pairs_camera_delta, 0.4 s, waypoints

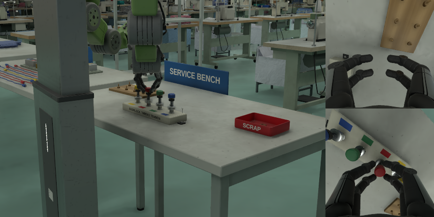R -56 -79 1848, 0 97 25, -97 -6 23, 16, tips 18 -16 147, 18 16 146, -18 16 146, -18 -16 146. L -80 -147 2077, 0 97 25, 58 -20 79, 28, tips 19 22 130, 18 -22 131, -18 -22 131, -18 22 130. Base. Camera 1313, 0 -97 -25

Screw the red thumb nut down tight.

R: position x=+0 y=+0 z=+1 rotation rx=+0.1 ry=-50.5 rz=-13.3 grip=-1 thumb thumb_x=+0 thumb_y=+0 thumb_z=+0 index index_x=+0 index_y=+0 index_z=+0 middle middle_x=+0 middle_y=+1 middle_z=+0 ring ring_x=+0 ring_y=+0 ring_z=+0 | L: position x=+0 y=+0 z=+0 grip=+1 thumb thumb_x=+0 thumb_y=+0 thumb_z=+0 index index_x=+0 index_y=+0 index_z=+0 middle middle_x=+0 middle_y=+0 middle_z=+0 ring ring_x=+0 ring_y=+0 ring_z=+0 | base forward=+0 left=+0 turn_left=+0.0
